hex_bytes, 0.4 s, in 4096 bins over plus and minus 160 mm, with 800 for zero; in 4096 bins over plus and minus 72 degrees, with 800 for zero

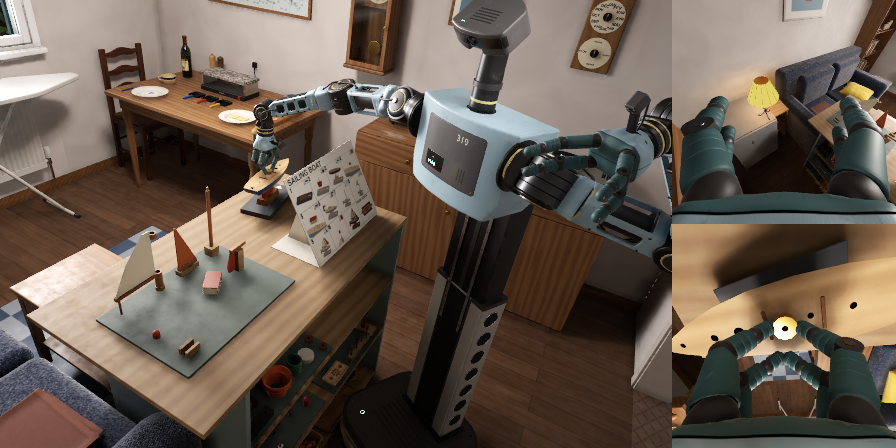R -198 784 1584, 0 100 0, -57 0 -82, 19, tips 19 -16 131, 19 19 131, -19 6 127, -19 -6 127. L 349 278 592, -87 33 -38, -41 -2 91, 112, tips 19 66 131, 19 -66 131, -19 -66 131, -19 66 131. Base. Camera 924, 5 54 84, 100 -8 0

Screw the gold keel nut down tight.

84176C7F6801801C30F767F98087FE8007EE7F38007F07FF8008147FE7FF7FC7FD800800800000800800800800800800800800800800800800800800800
